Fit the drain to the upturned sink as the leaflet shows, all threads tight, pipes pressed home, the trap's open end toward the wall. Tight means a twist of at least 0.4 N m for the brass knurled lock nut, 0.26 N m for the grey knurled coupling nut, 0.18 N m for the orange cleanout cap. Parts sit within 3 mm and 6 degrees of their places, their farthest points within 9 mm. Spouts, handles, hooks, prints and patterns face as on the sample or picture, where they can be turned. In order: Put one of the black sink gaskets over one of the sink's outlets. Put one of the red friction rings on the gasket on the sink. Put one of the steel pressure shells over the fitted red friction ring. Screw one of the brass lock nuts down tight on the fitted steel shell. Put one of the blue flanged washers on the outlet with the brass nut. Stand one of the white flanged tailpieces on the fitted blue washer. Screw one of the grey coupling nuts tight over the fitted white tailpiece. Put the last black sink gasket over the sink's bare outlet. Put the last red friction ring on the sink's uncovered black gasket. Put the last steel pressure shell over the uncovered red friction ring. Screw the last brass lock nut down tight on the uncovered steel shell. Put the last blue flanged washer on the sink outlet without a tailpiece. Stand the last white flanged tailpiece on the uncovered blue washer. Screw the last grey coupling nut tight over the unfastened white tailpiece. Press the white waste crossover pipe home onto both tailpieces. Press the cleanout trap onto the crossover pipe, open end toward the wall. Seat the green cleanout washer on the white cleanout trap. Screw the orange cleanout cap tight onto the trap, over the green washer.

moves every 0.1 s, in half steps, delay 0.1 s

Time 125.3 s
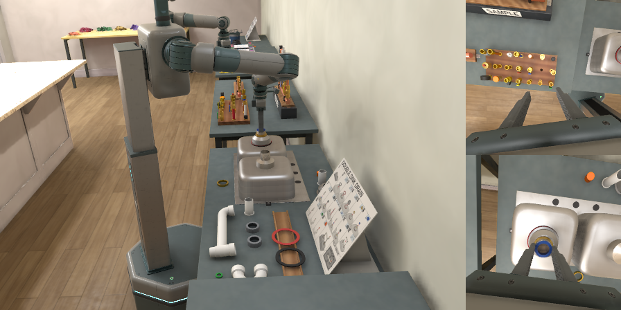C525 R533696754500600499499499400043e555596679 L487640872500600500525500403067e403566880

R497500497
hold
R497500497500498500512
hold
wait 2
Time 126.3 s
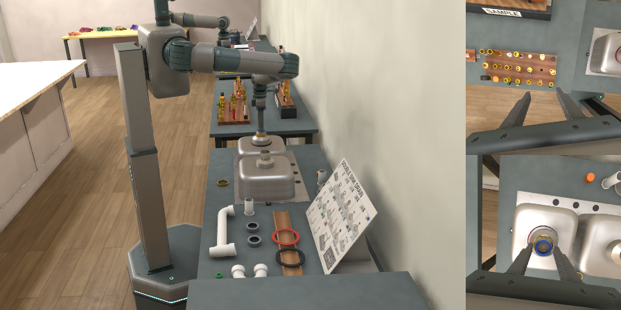C525 R533694754501600499500499400055e556595678 L487640872500600500525500403067e403566880

R555450444
R577464424
R593484409
R602500404500502500500
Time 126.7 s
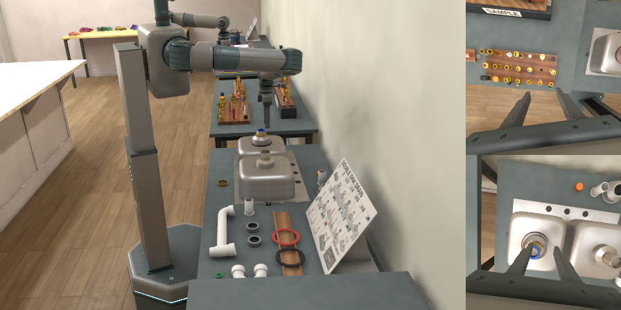C525 R542687745501600500500500400055e558589669 L487640872500600500525500403067e403565880

R605510401
R603518402e495496412
R600524402500500500500e493500425
R602528404
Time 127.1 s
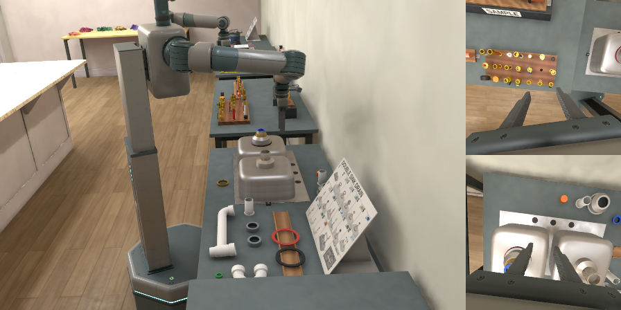C525 R560689729500600500499500400055e558588653 L487640872500600500525500403067e403566880

R602532404
R600536402
R599542404
R597546405
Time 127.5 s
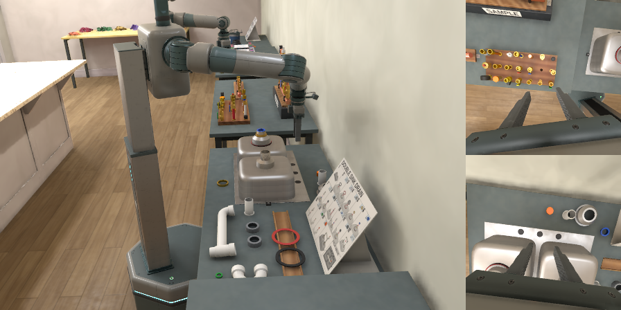C525 R577694714500600500499500400055e556589641 L487640872500600500525500403067e402566880

R597552408
R594558411
R586568416
R577578424
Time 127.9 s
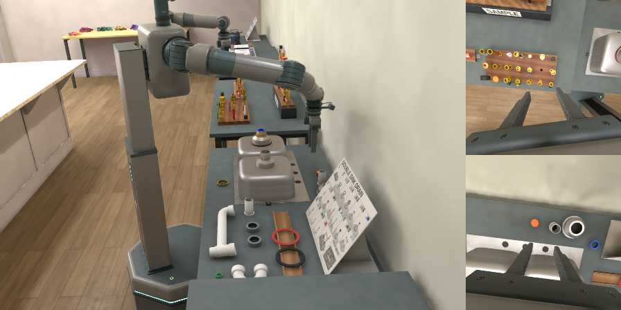C525 R593704699499600500499500400055e554594635 L487640872500600500525500403067e402566880

R559580443
R535570465
R515550484
R503528494
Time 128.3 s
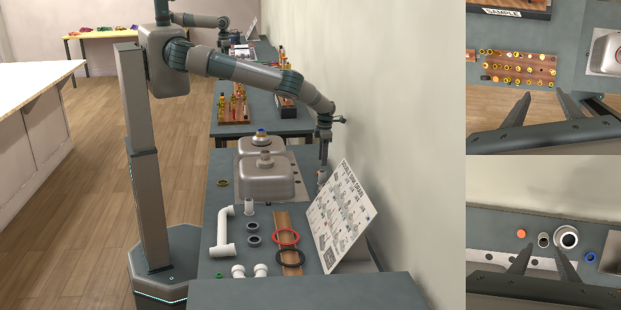C525 R602716690499600500499500400055e552603636 L488640872500600500525500403067e402566880

hold
hold
hold
hold
hold
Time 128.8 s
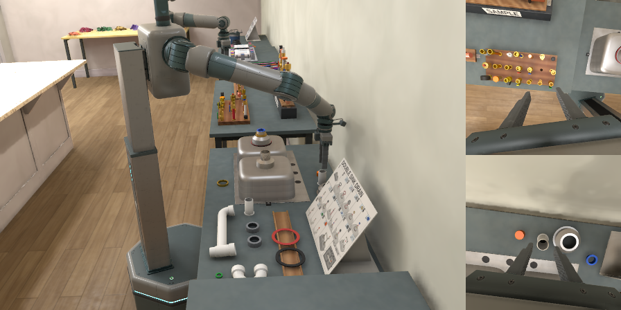C525 R602719690500600500499500400055e552606638 L487640872500600500525500403067e402566880

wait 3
R497512500
R497530500
R497558500
R497572500
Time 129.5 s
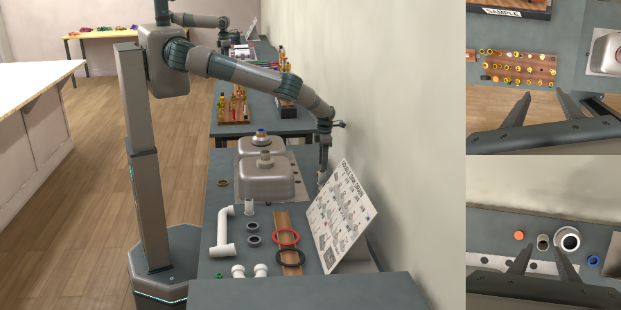C525 R602722690500600500499500400055e552607638 L487640872500600500525500403067e402566880

R497570500
R499554499
R499532499
hold
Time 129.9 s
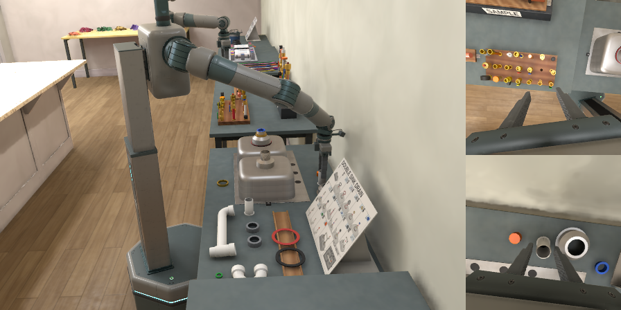C525 R602733690500600499499499400055e550615644 L488640872500600500525500403067e402566880

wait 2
R499498499500502500460
R497498500500502500460
R499498499500500500460
hold
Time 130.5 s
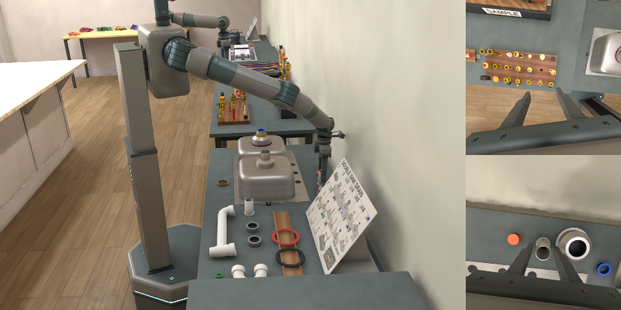C525 R602734690500600500498500400055e550616645 L487640872500600500525500403067e402566880

hold
hold
R497498497500500500464
hold
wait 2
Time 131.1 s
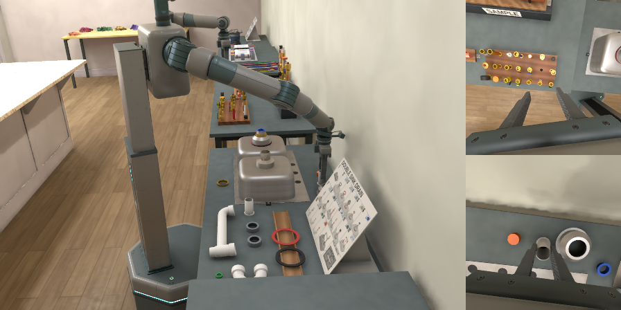C525 R602734690500600499499499400035e550616645 L487640872500600500525500403067e402566880

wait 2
R499482499e506486503
R496464501
R488436508
R474416519
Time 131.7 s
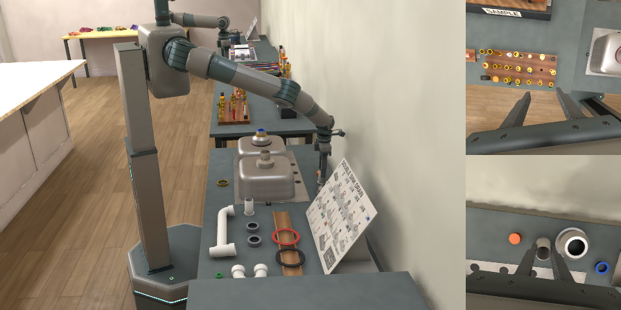C525 R602729691500600499499499400035e551612643 L488640872500600500525500403067e402565880

R457402536
R440400553
R424406565501498501500
R416410572
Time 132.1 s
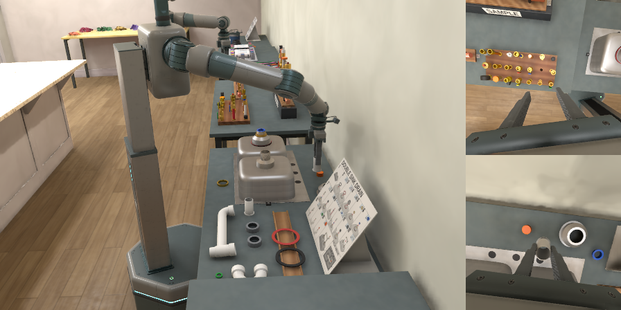C525 R595715697501600500499500400035e553603638 L487640872500600500525500403067e402565880

R412416576
R410420577e514456527
R409424581499498501500e514456536
R409426581e514460542
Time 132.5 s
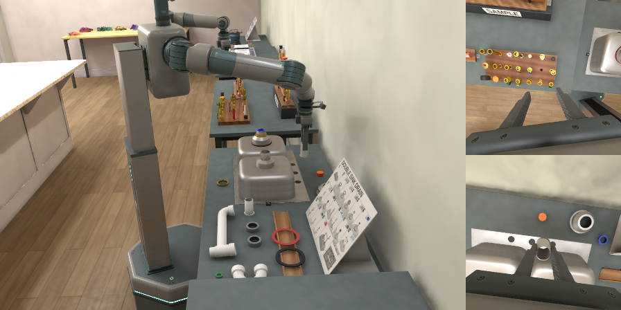C525 R581702710501600500500500400035e555595638 L487640872500600500525500403067e403565880

R406430584e513466553
R405434582501498501500e512468554
R403436584
R403438584501498501500
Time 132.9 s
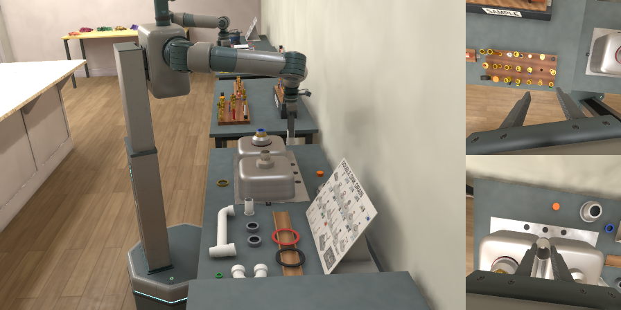C525 R566690724501600499501499400035e557588646 L487640872500600500525500403067e403565880

R402442585
R400448586
R399454588500498500500
R400462589
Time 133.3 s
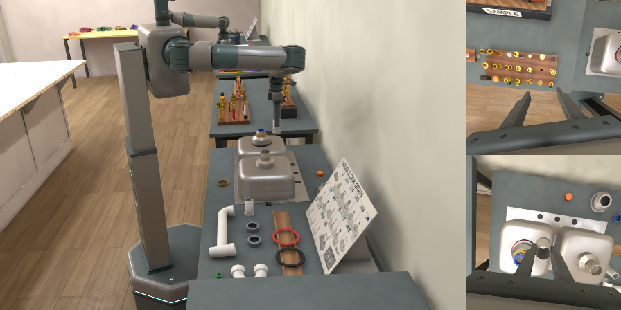C525 R550681738501600500501500400035e558584657 L487640872500600500525500403067e403565880

R406484581
R419504569501498501500e491514590
R446524544e492518562
R471534524501498501500e493526539
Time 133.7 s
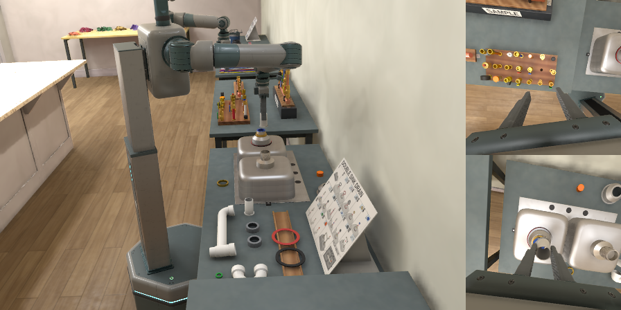C525 R535679752501600499503499400035e558584673 L487640873500600500525500403067e403565880

R490528507
hold
hold
hold
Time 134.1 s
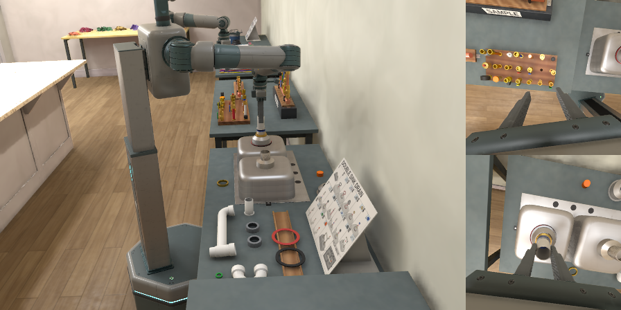C525 R533683754500600500503500400035e557587678 L488640872500600500525500403067e403566880

hold
hold
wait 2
R499502496
R499506496
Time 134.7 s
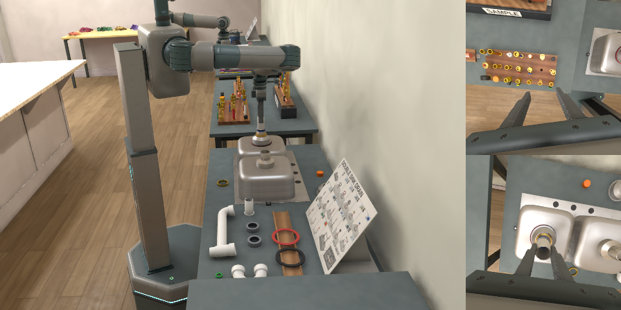C525 R533683754500600500503500400035e557587678 L487640872500600500525500403067e403566880

R499508496
R500508497
R499506499
R499502499500500500512
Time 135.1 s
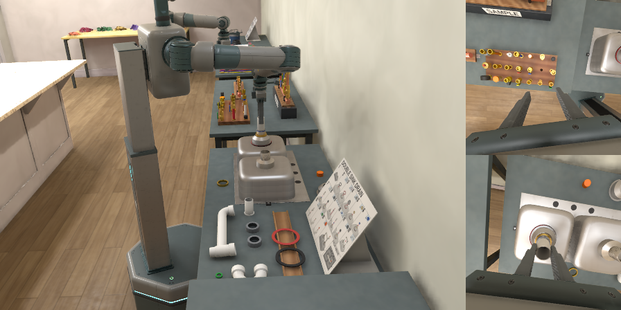C525 R533685754500600500503500400035e557588677 L487640872500600500525500403067e403566880

hold
hold
hold
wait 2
R499486496
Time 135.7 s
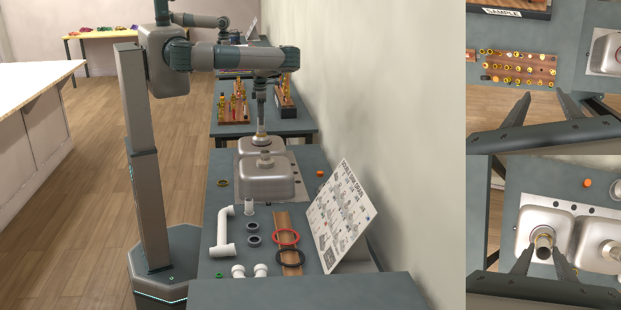C525 R533685754500600500503500400047e557588678 L487640872500600500525500403067e403566880

R499470496
R497442497
R499422499
R499422499
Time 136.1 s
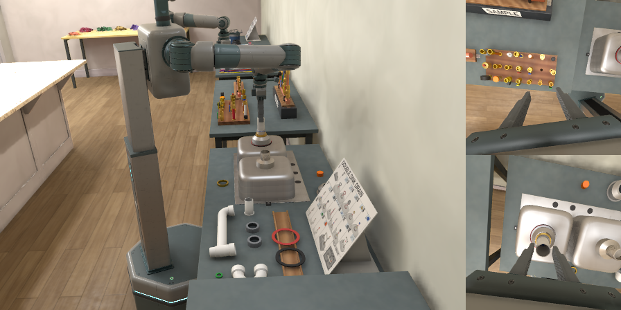C525 R533680754500600500503500400047e557586677 L488640872500600500525500403067e403566880

R499438499
R499464496
hold
hold
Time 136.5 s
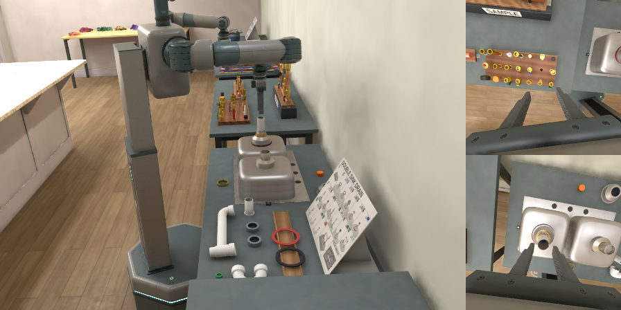C525 R533670754500600500503500400047e557579676 L487640872500600500525500403067e403566880

hold
hold
B502499496
B505498484
R500498497 B511497467
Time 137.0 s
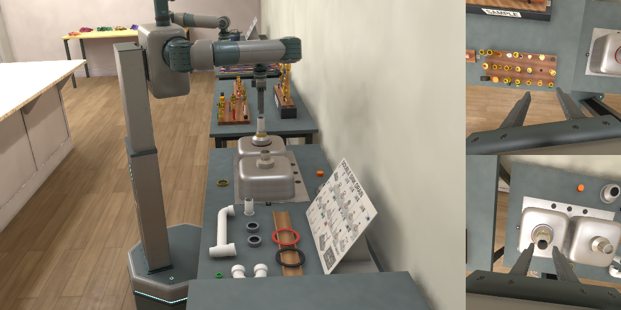C525 R533670753500600499502499400047e558579675 L489640872500600500524500403067e403566880

B516496451
B520494439
B522493433
B522493433
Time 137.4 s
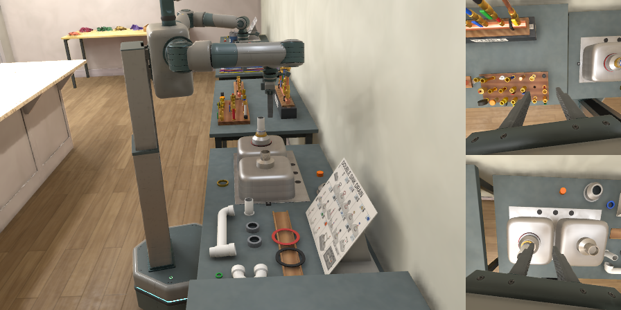C525 R546670734500600499487499401047e558579657 L521640859500600500509500400067e433565880

B520494438
B516495448
B511497463
B506498480
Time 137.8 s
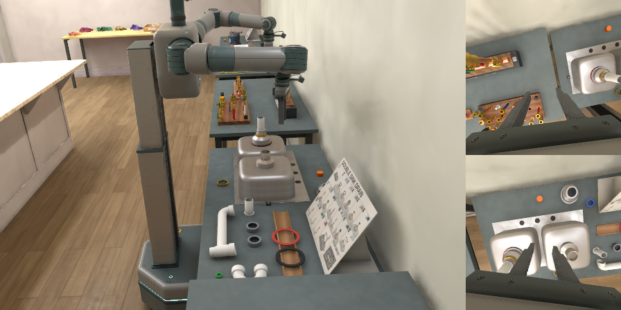C525 R557670711500600500471500404047e555578632 L552640838499600500492500400067e471566874

hold
hold
hold
hold
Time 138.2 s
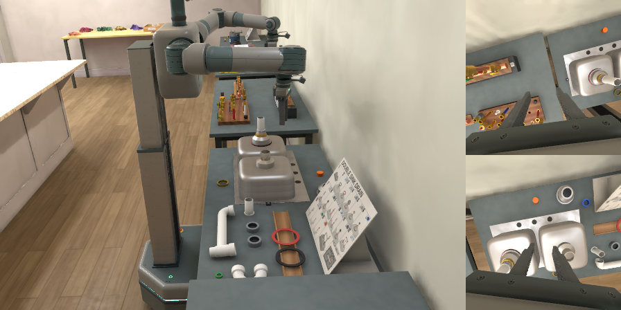C525 R557670709500600500469500405047e553578627 L555640836500600500490500401067e478566872

hold
R496488487500496500500
R488478475500490500528
R474480442500478500500
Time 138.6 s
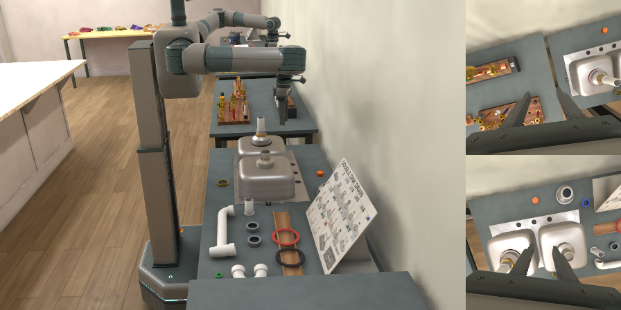C525 R557669708500600500469499405049e553578627 L556640836500600500490500401067e479565872

R461494411500468500500
R452514383500462500500
R447528372500462500500
R447540369500464500500e451512385
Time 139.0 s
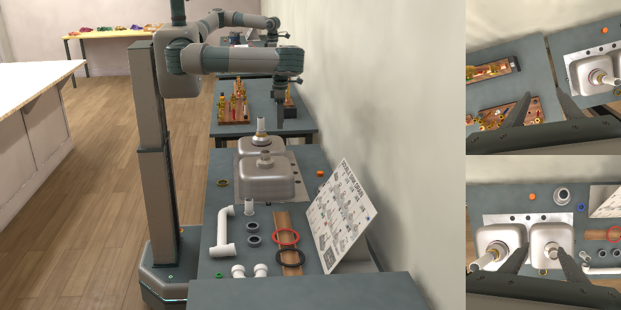C525 R551669694500600500487500401075e550577615 L555640836500600500490500401067e478566872

R446548370500466500500
R447552372500468500500
R446554373499468501500
R446556373499468501500
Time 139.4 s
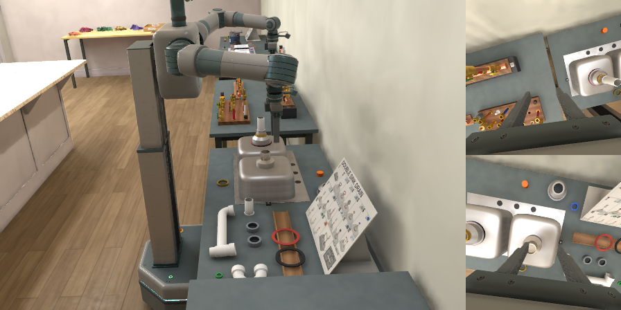C525 R543677673501600500506500400075e541579595 L556640836500600500490500401067e478566872

R447560375499468501500e419524398
R447564375500470500500e413520403
R449564376500470500500
R450566378500470500500e398530409
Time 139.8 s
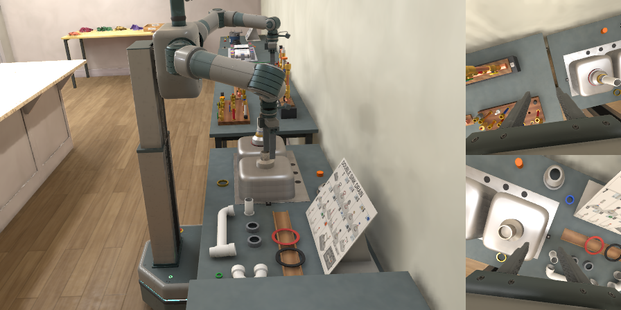C525 R535687652500600500524500403075e527584577 L556640836500600500490500401067e478566872

R450568378500470500500e388538413
R451570379499470499500e386536420
R450572380499470499500e383536429
R451576382499470499500e391528440 L497498500
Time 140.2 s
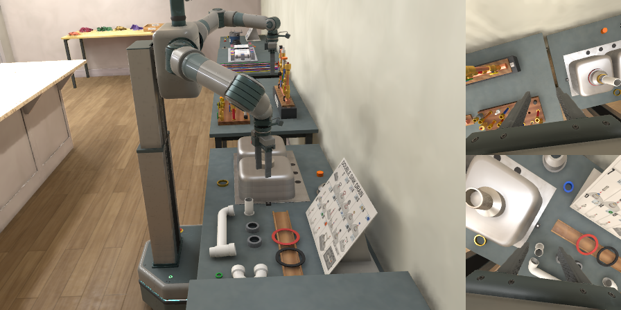C525 R527699632500600500541500409075e509589562 L556640836500600500490500401067e478566872

R452578383500470500500
R455582386500468500500
R455586392500468500500e423518470
R459592399499466499500
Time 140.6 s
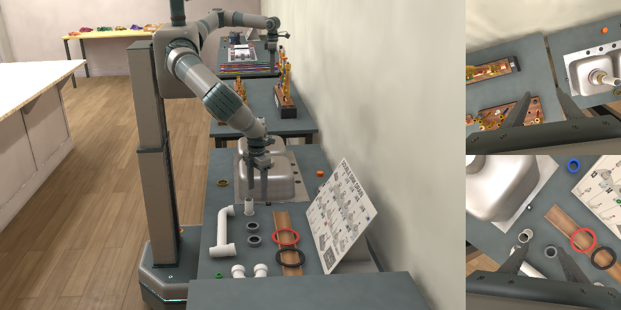C525 R519712613500600501556501417075e492592553 L555640836500600500490500401067e478566872

R464596414499468499500
R476584441499478499500
R484568468
R495540488
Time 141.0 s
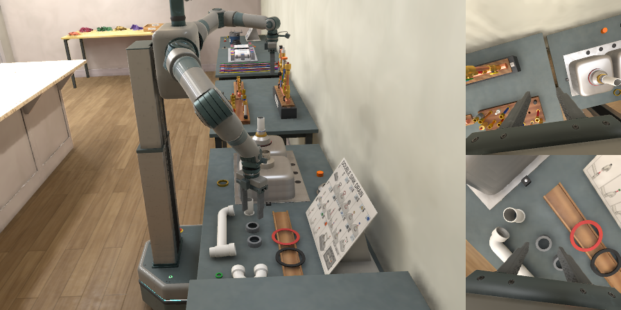C525 R514727600500600500569500428075e484596551 L555640836500600500490500401067e479566872

R497520497
hold
hold
hold
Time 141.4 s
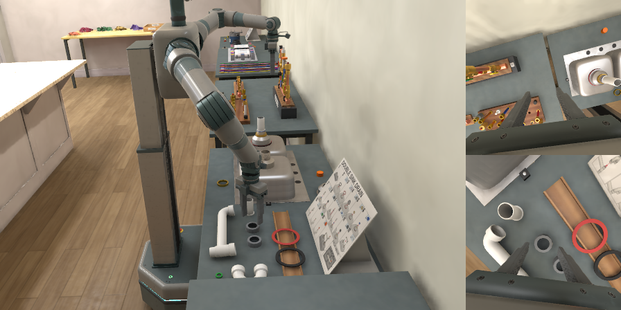C525 R514731599500600500569500428075e486599552 L556640836500600500490500401067e479566872

hold
hold
hold
hold
R499498501
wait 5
R499510501
R499524501
